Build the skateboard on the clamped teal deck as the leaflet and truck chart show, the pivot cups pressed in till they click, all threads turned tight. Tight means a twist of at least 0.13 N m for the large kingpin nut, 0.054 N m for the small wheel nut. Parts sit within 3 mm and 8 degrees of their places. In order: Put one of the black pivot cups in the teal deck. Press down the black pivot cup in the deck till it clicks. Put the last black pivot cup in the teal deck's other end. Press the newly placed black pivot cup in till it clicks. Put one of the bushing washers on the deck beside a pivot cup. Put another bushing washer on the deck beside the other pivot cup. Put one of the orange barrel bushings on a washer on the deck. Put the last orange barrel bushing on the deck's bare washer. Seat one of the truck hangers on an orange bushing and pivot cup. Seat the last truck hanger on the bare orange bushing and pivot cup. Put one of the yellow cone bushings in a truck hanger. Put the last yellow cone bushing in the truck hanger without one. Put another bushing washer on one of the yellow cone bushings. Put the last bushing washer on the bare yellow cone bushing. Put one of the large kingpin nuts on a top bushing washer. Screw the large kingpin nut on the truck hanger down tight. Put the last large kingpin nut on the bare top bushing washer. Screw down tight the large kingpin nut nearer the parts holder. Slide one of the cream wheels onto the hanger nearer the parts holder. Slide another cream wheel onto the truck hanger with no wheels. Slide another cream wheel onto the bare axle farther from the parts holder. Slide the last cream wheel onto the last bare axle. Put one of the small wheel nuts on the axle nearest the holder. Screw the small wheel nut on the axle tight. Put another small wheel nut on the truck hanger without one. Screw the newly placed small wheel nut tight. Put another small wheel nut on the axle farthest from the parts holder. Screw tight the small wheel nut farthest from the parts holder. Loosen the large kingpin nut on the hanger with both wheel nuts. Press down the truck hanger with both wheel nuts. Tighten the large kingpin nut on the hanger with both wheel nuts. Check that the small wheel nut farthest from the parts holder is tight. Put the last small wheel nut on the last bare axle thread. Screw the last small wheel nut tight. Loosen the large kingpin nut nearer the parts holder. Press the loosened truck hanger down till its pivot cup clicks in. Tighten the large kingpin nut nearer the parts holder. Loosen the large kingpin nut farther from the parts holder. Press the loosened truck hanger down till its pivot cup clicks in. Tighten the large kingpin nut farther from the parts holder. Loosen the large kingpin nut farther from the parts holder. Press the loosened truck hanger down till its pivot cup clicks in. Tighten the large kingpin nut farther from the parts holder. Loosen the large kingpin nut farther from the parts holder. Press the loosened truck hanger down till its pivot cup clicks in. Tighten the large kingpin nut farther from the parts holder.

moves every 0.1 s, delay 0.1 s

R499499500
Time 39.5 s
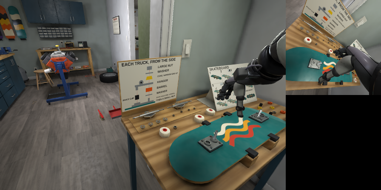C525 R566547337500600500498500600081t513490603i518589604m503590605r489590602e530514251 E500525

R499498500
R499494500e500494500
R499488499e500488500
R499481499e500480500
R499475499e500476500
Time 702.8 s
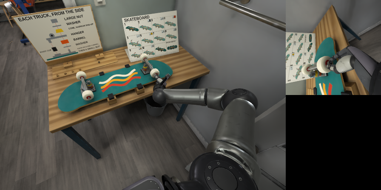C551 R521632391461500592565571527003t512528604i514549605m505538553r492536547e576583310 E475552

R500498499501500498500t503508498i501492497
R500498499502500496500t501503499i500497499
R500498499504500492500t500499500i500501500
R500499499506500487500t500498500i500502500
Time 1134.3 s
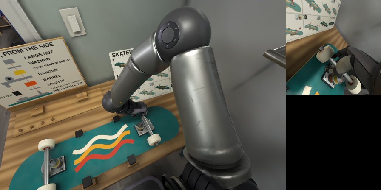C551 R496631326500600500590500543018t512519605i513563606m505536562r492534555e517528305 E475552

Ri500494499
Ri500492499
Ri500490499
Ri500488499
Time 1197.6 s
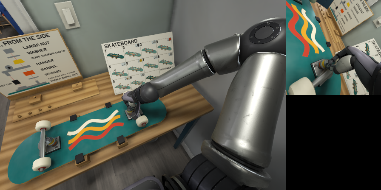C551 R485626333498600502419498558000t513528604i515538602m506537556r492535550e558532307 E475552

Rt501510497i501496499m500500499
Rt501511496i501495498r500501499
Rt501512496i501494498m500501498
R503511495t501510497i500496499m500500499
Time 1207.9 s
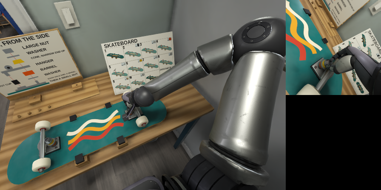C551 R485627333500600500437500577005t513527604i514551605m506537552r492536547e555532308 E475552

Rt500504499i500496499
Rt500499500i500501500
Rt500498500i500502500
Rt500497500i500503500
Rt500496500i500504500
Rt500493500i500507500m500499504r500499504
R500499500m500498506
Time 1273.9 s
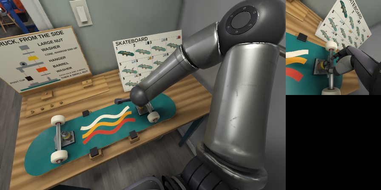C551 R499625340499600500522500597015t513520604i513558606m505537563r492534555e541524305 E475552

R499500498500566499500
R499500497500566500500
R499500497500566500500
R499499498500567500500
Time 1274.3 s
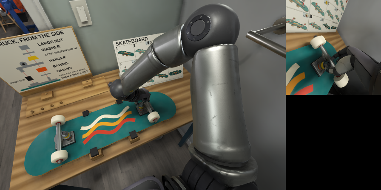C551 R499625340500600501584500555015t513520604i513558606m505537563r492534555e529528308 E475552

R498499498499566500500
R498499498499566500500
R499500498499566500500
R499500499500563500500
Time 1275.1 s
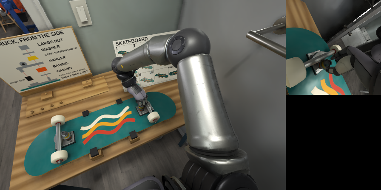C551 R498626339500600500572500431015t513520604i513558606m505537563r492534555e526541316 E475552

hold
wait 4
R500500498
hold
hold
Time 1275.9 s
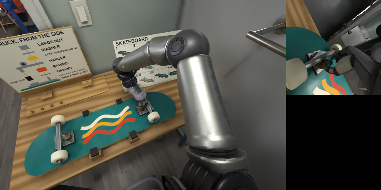C551 R499627339500600500571500430015t513520604i513558606m505537563r492534555e526541316 E475552

hold
R500499498t500503500i500495500
R500500498500499500500t500504500i500494500
R500500498500498500500i500494500
Rt500504500i501494500
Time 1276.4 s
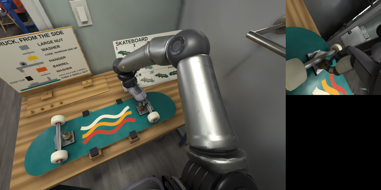C551 R499627339500600500571500430011t513522604i513555606m505537563r492534555e526541316 E475552

R499499498500498500500i501494500
R499499499500497500500t500503500
R499499499500490500500t501511497i502487495m500500499r500500499
R499500499501482500500t502524490i504475487m500500497r500500498
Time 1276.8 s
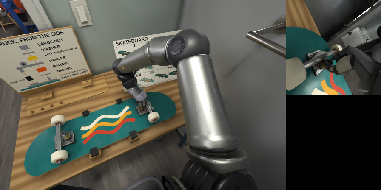C551 R499627339500600500573500432007t513524605i513551606m505537563r492534555e526541316 E475552

R499499499501474500500t504533483i507467479
R499499499500471500500m500500497r500500498
R499499500500478500500t502533483i507467479m500500497r500500498
R500499500t500532484i507467480r500500498
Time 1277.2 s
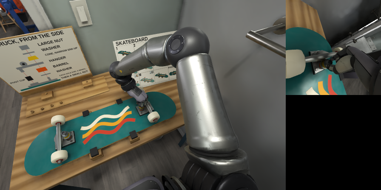C551 R499628339500600500588500452004t516527604i513550605m505537560r492534553e525539315 E475552

Rm500500497r500500498
hold
Rt497532483m500500497r500500498
hold
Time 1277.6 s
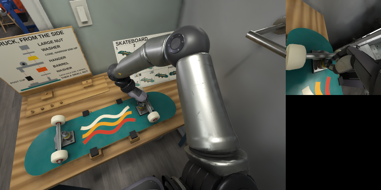C551 R499628339500600500592500461004t518527604i513550605m505537557r492534551e525539315 E475552

R500499500500499500500
R500499500500496500500i507466479m500500498r500501498
R500499500500491500500
hold
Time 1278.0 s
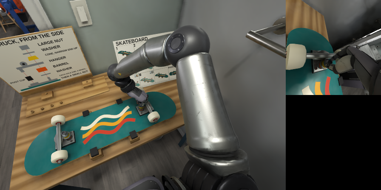C551 R499628339500600500593500462004t518527604i513550605m506537554r492534549e525538315 E475552

R500499500501494500500
Rt495531484m500501499r500501499
hold
hold
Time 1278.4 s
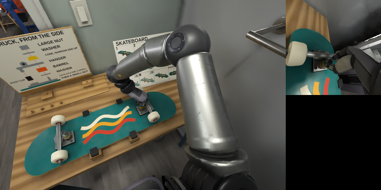C551 R499628339500600500595500469004t518527604i513550605m506537553r492535548e525538314 E475552

R500499500500500500500
hold
R500499500500496500500
R500499500500492500500
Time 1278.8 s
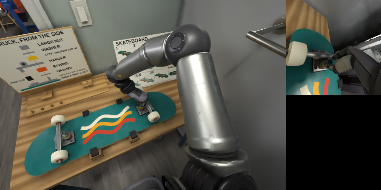C551 R499628339500600500595500470004t518527604i513550605m506538552r492536547e525538314 E475552

R500499500500491500500
Rt494531484i507465478
hold
hold
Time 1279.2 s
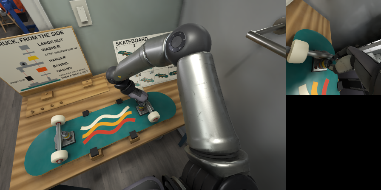C551 R499628339500600500597500477005t516527604i513550605m506538552r492536547e525537314 E475552

R499499499
hold
R499499499500493500500t497528486i506468481r500501500
R499499499500476500500t497526488i505470483e498490493
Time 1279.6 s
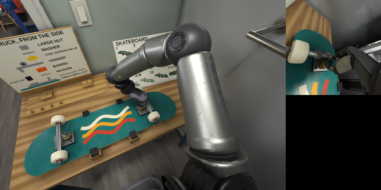C551 R499628339500600500597500478005t513527604i513550605m506538552r492536547e525537314 E475552

R499499499501459500500t498524490i505472485
R499499498501448500500t500523491i505473486
R499498497500444500500t504522491i504475487
R499498496499443500500t506522492i503476488
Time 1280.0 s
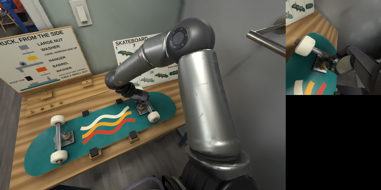C551 R499627339500600501599500513004t506527603i514549605m506538552r492537547e525533311 E475552

R499498496499442500500t507522492i504477489
R500498496500442500500t507521492
R500499496500442500500
R500499496500442500500t507521492i504478489
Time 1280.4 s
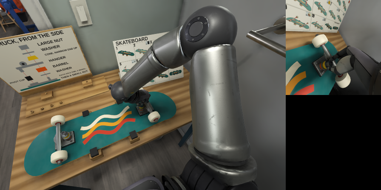C551 R499627340500600500570500571005t507526604i514548605m506538552r492537547e531527308 E475552

R500499497500443500500
R500499497500443500500
R500499497500443500500i504478490
R500499497500442500500
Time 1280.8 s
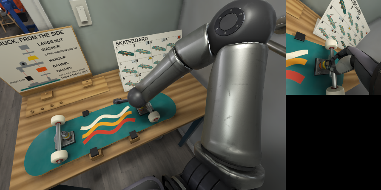C551 R499627340500600500513500599006t511526604i513549605m506538552r492537547e542524305 E475552

R500499497500442500500
R500499497500442500500
R500499498500442500500
R500499498500442500500
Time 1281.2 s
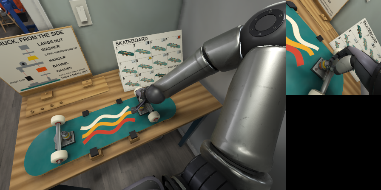C551 R498627339500600500449500586005t511526604i514549606m506538552r492537547e554525302 E475552

R500499498500442500500t505521492
R500499498500443500500
R501499498500450499500e499510510
R501499498500467499500
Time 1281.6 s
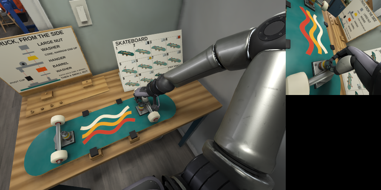C551 R498627339499600500407499536005t511526604i514549606m506538552r492537547e559528303 E475552

hold
R501499499500495500500
Rt505521492
R500499499
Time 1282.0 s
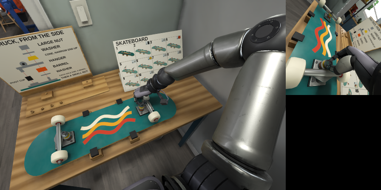C551 R499627339500600500400500508005t511526604i514550606m506538552r492537547e559530304 E475552

Rt505518494i503480492
R500499498500499500500t502508498i501491497
Rt499500500i501500500
R500499499500514500500t499498500i501502500
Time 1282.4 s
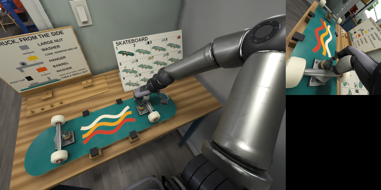C551 R499627339500600500400500507006t512526604i513550606m506538552r492537547e559530305 E475552

R499498499500536500500t499497500i500502500
R499498499500554500500t500496500i500503500
R500498499500563500500t500494500i499508499m500499504r500499503
R501499499500565500500t501495500i499506499m500499503r500498505e490491496
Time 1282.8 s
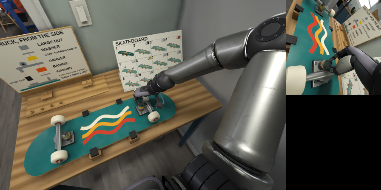C551 R498627339500600500407500536010t511523604i514553606m506538552r492537547e559527302 E475552

R501500499500565500500t501498500m500500505r500498505
R501500499500565499500m500500505r500498505
R501500499500565499500m500500505r500499504e460496509
R500499499500565499500m500500504
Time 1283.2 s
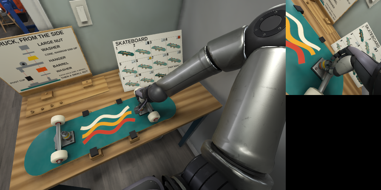C551 R498627339499600499456500590017t512519604i513559605m506537557r492534552e553525302 E475552

R500500498501565499500i500499500m500499503
R500500498501565499500m500500502
R500500498500565499500
R499499498500565500500
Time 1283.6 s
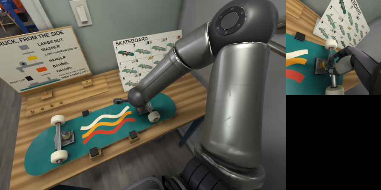C551 R499627339499600500530500595016t512519604i513559605m506537562r492534555e538524305 E475552

R499499498500565500500
R499499498500565500500
R499500498499565500500
R499500498499565500500
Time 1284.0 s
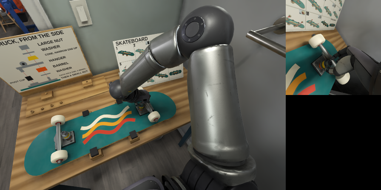C551 R499627339500600501587500549016t512519604i513558605m506537562r492534555e527529309 E475552

R499500498499565500500
R499499498500564500500
R499499498500564500500
R499499498500565500500
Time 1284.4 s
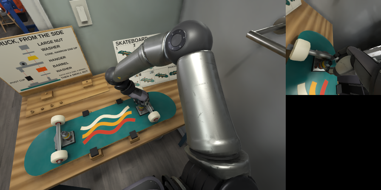C551 R499627339500600500597500476016t512519604i513558605m506537562r492534555e524536313 E475552

R499500499499564500500e523521514
R499500499499548500500e524519512
R500499500500527500500
R500499499
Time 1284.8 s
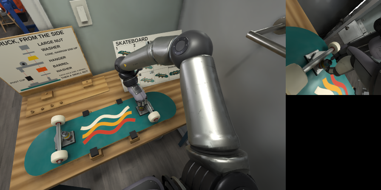C551 R499627339500600500558500419016t512519604i513558605m506537562r492534555e530543317 E475552

hold
R499499498500500500500
hold
Rt500504500i500496500
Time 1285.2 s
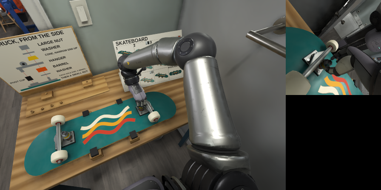C551 R499627339500600500551500414016t512519604i513558605m506537562r492534555e532544318 E475552

R500500499
R499501499500499500500t500504500i500496500
R499501499500498500500t500504500i500496500
Ri500496500
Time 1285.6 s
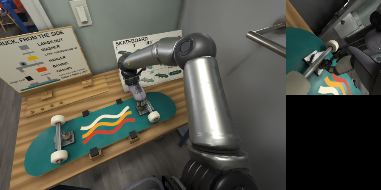C551 R499627339500600500551500414011t512523604i513555605m506537562r492534555e531544318 E475552

R499499499500498500500t500503500i500495500
R500499499500492500500t500499500i500495500
R500499499500476500500t501504499i501495498
R500499499501460500500t501511497i502489496m500500497r500500498
